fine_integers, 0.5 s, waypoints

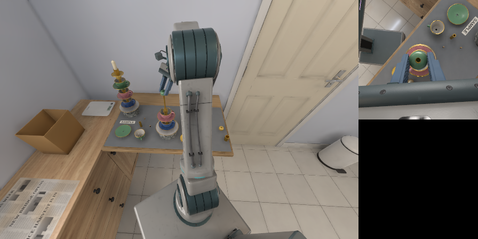R 493 -103 1170, -9 49 -87, 98 19 1, 30. Base. Head -31 48. Camera -8 109 1553, 58 -35 -74, -52 -86 0
49258,-10280,117007,-17161,-20883,-4674,2971,0,0,0,-5413,8308

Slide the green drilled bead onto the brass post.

49206,-10275,112651,-17163,-20883,-4675,2154,2,0,0,-5392,8311
